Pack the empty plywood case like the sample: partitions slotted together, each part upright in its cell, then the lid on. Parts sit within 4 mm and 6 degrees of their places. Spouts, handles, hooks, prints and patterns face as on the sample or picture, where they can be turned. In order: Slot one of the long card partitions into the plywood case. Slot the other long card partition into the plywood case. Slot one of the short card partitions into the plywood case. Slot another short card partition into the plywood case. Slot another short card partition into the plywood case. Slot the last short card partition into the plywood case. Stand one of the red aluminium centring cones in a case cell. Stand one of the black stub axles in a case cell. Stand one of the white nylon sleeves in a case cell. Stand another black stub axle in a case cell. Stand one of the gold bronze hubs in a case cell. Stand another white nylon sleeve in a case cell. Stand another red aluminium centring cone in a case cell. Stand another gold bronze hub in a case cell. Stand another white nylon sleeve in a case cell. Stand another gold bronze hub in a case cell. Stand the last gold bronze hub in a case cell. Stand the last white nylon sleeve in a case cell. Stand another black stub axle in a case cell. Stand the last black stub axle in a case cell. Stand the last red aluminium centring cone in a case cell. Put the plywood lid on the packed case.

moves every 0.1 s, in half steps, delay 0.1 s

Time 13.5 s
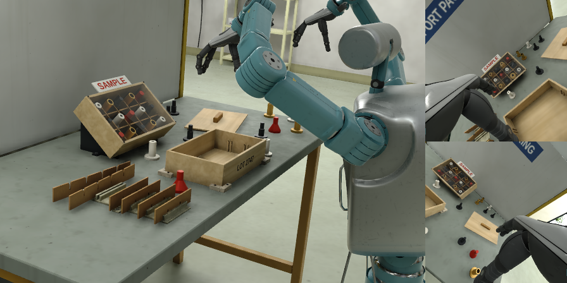C518 R591574765500600500411500545096t515488623i521606624m504606625e661577772 L512585667500600500589500455096t515512623i521394624m504394625e533568590

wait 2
R500502500 L500502500
Re506496501 Le502494496
Re511490500 Le502490495
R500500500e513488499 L500500500e502488495
Re513488499 Le502488495
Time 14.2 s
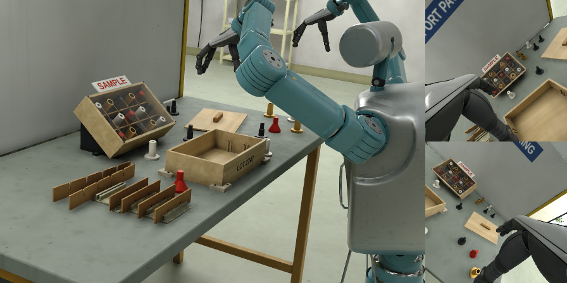C518 R591574765500600500411500545096t515488623i521606624m504606625e663575772 L512585667500600500589500455096t515512623i521394624m504394625e533566589

Re515486500 L497504501e503484493
R500502500e518482499 Le504482491
Re520482500 Le504480491
Re520480500 Le504478491
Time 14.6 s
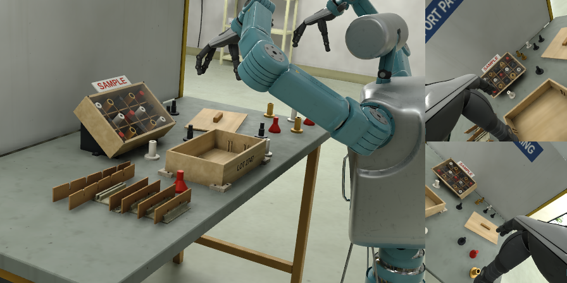C518 R591574765500600500411500545096t515488623i521606624m504606625e667571772 L512585668500600500589500455096t515512623i521394624m504394625e534562587

Re522476499 Le506476492
Re523474497 Le506476492
Re521474496 Le506476492
Re519476497 Le506476492
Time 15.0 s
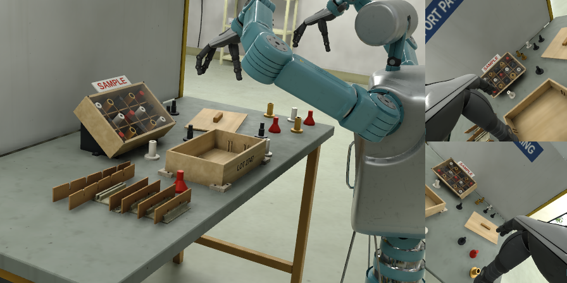C518 R591574765500600500411500545096t515488623i521606624m504606625e671566771 L512585668500600500589500455096t515512623i521394624m504394625e535557585

Re519474497 Le505476494
Re519472496 Le507474494
Re517476497 L500500500e505478494
Re514476498 Le504478495
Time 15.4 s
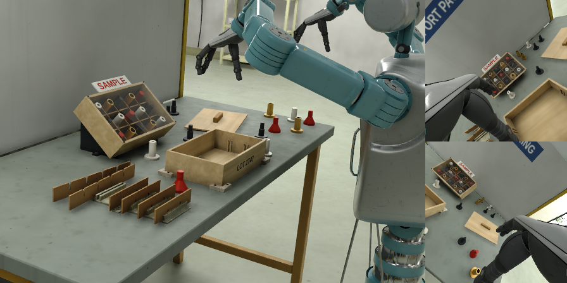C518 R591574765500600500411500545096t515488623i521606624m504606625e675560771 L512585668500600500589500455096t515512623i521394624m504394625e537552584

Re517470497 Le507474494
Re517470497 Le506474496
R500498500e514474498 Le506478496
Re511478496 L500500500e503480497
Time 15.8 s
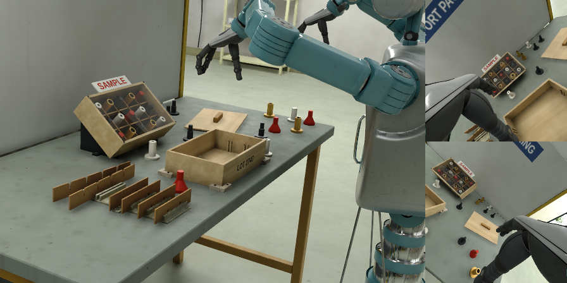C518 R591574765500600500411500545096t515488623i521606624m504606625e679554770 L512585668500600500589500455096t515512623i521394624m504394625e538546583

R500500500e510482498 Le503486497
Re507486499 Le503488499
L502496501
R500498500e503492499 Le501494498
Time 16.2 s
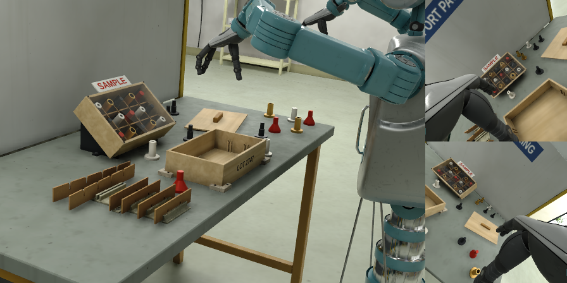C518 R591574765500600500411500545096t515488623i521606624m504606625e680551769 L512585668500600500589500455096t515512623i521394624m504394625e538544583

hold
hold
hold
hold
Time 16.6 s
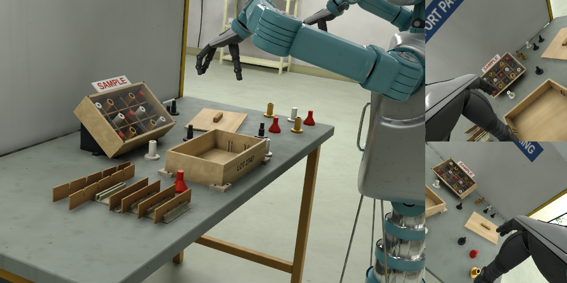C518 R591574765500600500411500545096t515488623i521606624m504606625e680550769 L512585668500600500589500455096t515512623i521394624m504394625e538543583

B501500501
B509503506
B523508514
B537513523
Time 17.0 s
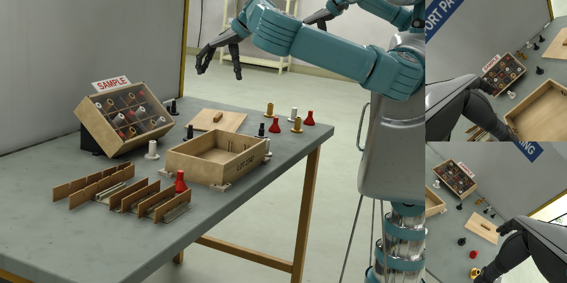C518 R588574764500600500410500544096t515488623i521606624m504606625e673550771 L510584666500600500590500456096t515512623i521394624m504394625e535543581

B547517529
B551519531
B549518531
R503498499 B543515527
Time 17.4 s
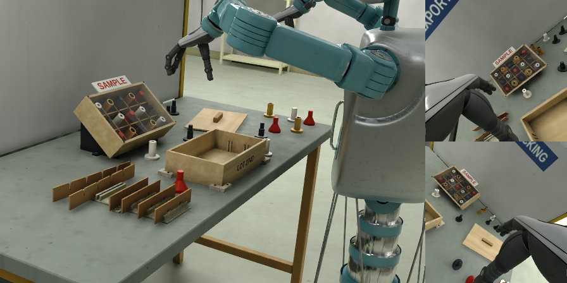C518 R553574760500600500407500536096t515488623i521606624m504606625e637550774 L484585655500600500593500464096t515512623i521394624m504394625e517543573

L503498499 B532511520
B518506511
hold
hold
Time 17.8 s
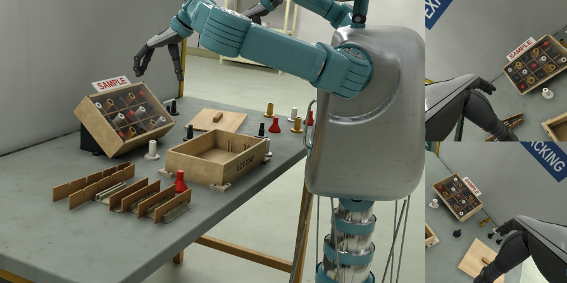C518 R533574756501600500405501531096t515488623i521606624m504606625e621550775 L470585648501600500595500469096t515512623i521394624m504394625e510543569

hold
hold
hold
hold
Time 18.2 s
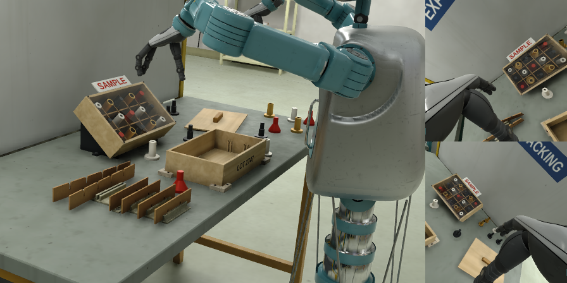C518 R535574757500600500405500531096t515488623i521606624m504606625e622550775 L471585648500600500595500469096t515512623i521394624m504394625e510543569

hold
L500500500
Li501500500
Li502500500m501500500
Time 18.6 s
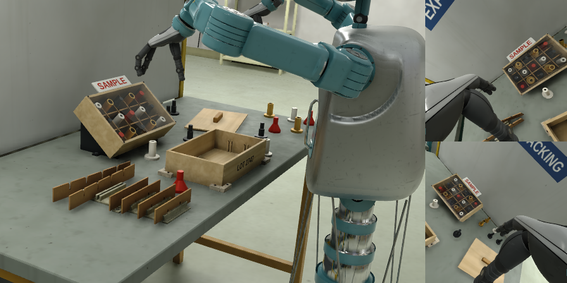C518 R535574757500600500405500531096t515488623i521606624m504606625e622550775 L471585648500600500595500469096t515512623i521394624m504394625e510543569

Lm502500500
Li502500500
hold
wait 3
L492512494500502500500t500496501i500508501m500505500
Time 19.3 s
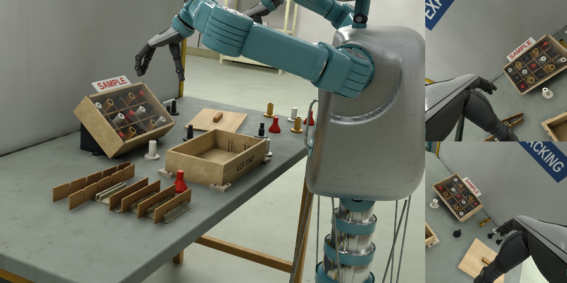C518 R535574757500600500405500531096t515488623i521606624m504606625e622550775 L471585648500600500595500469096t515512623i524395624m506394625e510543569

L483526488500504500500t500490501i500514501m500511500
L472542479500506500500t500488501i500514500m500512500
L464554473500508500500t500487500i500511500m500512500
L456566467500508500500t500488500i500512500m500512500
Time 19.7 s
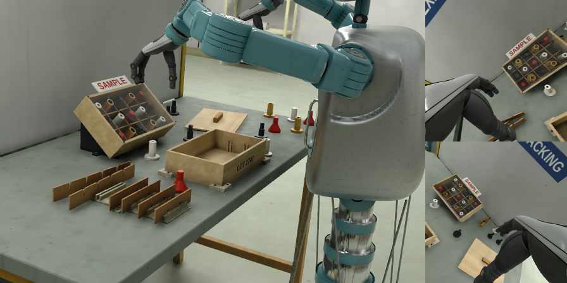C518 R535574757500600500405500531096t515488623i521606624m504606625e622550775 L465593644500600500594500465075t515499624i524411625m506407625e510548565

L451574463500510500500t500488500i500513500m500512500
L449576462500512500500t500488500i500512500m500512500e503534477
L449576462500510500500t500489500i500512500m500512500e503532484
L451574463502510501500t500490500i500512500m500512500
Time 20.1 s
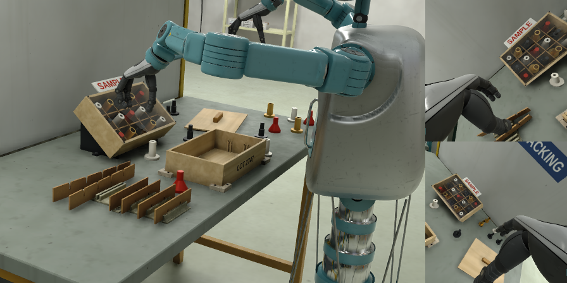C518 R535574757500600500405500531096t515488623i521606624m504606625e622550775 L454609636501600500591499458045t515485624i524427625m506422625e510556561

L451576463500510500500t500490500i500512500m500512500
L449574462499510502500t500490500i500506500m500512500
L451576463499512502500t500490500i500504500m501505500
L451574463502512501500t500496500m500504500
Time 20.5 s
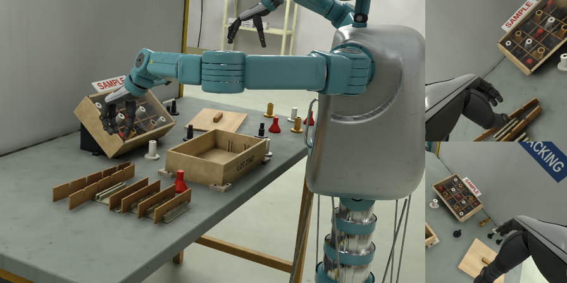C518 R535574757500600500405500531096t515488623i521606624m504606625e622550775 L443626628500600499587499450021t515473625i524437626m506436626e510566561

L452572465502510501500t500496500m500502500
L457562468499508502500t500498499i500502499m500503499
L468552475499506502500t500493498i499504499m500504499
L479538484500504500500t500498500i500499500m500501500
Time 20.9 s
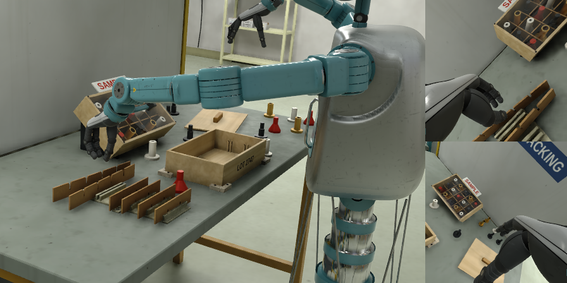C518 R535574757500600500405500531096t515488623i521606624m504606625e622550775 L434640621500600500583500445014t516468624i524440625m506439625e509574565

L488526492i500498501m500499501
L495514496
Lm500499500
hold
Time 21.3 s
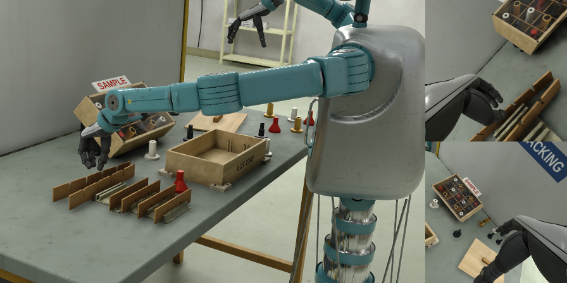C518 R535574757500600500405500531096t515488623i521606624m504606625e622550775 L433644620500600500583500444015t515468624i524438626m506438625e509577567

hold
L498508499499502502500
L497518497
L497524497
L498526499502500501500e498508505
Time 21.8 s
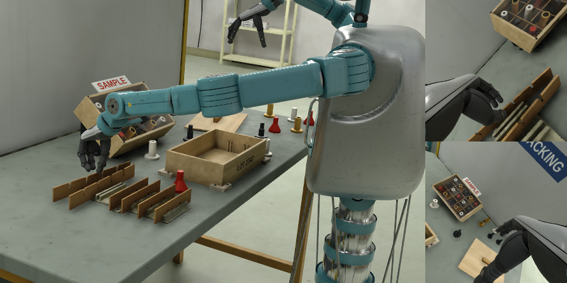C518 R535574757500600500405500531096t515488623i521606624m504606625e622550775 L432647620500600500582500443015t515468624i524438626m506438625e509579568

L500524500
L499518497
L500510500
L500504500
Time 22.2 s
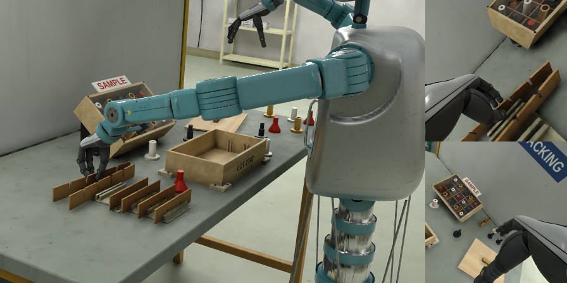C518 R535574756500600500405500531096t515488623i521606624m504606625e622550775 L432651620499600500582501443015t515468624i524438626m506438625e509580568

hold
L500500500t500497500i500504500m500503500
Lt500495500i500507500m500505500
Lt500495500i500507499m500505500
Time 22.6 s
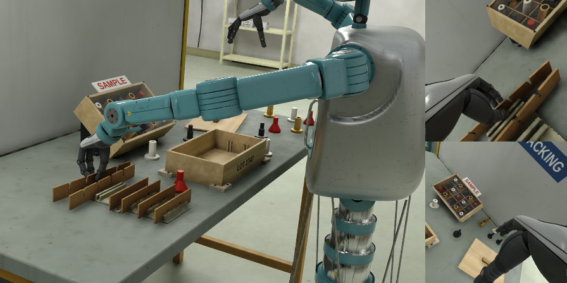C518 R535574757500600500405500531096t515488623i521606624m504606625e622550775 L432651620499600500582501443010t515466624i524441626m506441625e509580568

Lt500495500i500507499m500505500
Lt500495500i500506500m500505500
Lt500497500i500503500m500505500
Lt500497499i499502499m500501499
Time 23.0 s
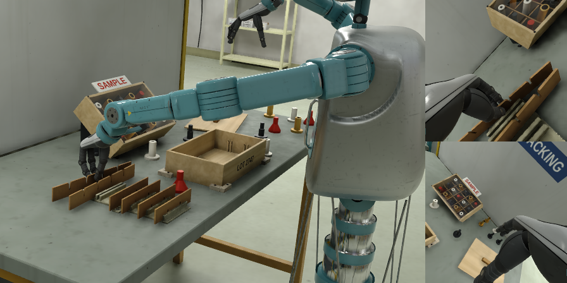C518 R535574757500600500405500531096t515488623i521606624m504606625e622550775 L432651620499600500582501443001t515462625i525446627m506446626e509580568

Lt501489496i498505497m500503497
Lt502481492i498506496m499505496
Lt502480492i498507496m499507497
Lt502480492i498510495m499508497
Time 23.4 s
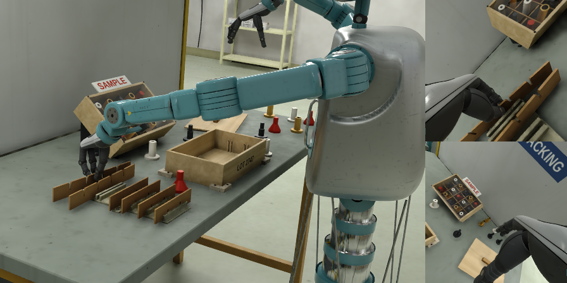C518 R535574757500600500405500531096t515488623i521606624m504606625e622550775 L432651620499600500582501443000t515460624i524447626m506446624e509580568

Lt502482493
Lm500509496
hold
hold
L500492500
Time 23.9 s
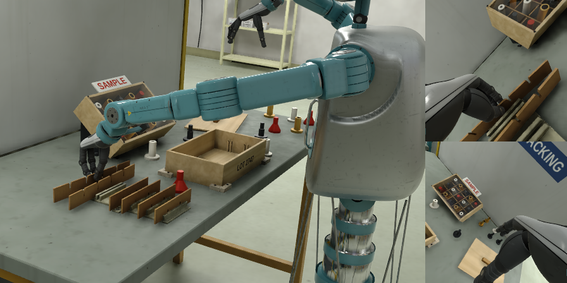C518 R535574757500600500405500531096t515488623i521606624m504606625e622550775 L432651620499600500582501443000t516460624i525447626m507447625e509580568

L502484501
L505468504
L511454509
L526450520
